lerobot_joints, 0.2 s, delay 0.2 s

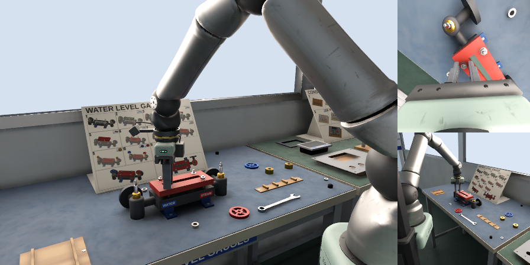R joints 9 34 -24 103 19 46 132, 494 -239 942, 0 1 -100, 7 -100 -1, 22. Torso joints 545. Camera 321 472 1262, 12 -96 -24, -99 -12 0
{"j1.pos": 9.2, "j2.pos": 34.4, "j3.pos": -24.4, "j4.pos": 103.4, "j5.pos": 19.4, "j6.pos": 46.3, "j7.pos": 132.4, "grip.pos": 20, "t1.pos": 544.8}

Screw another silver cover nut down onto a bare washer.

{"j1.pos": 12.8, "j2.pos": 33.6, "j3.pos": -19.6, "j4.pos": 103.4, "j5.pos": 15.5, "j6.pos": 45.7, "j7.pos": 119.7, "grip.pos": 25, "t1.pos": 545.2}
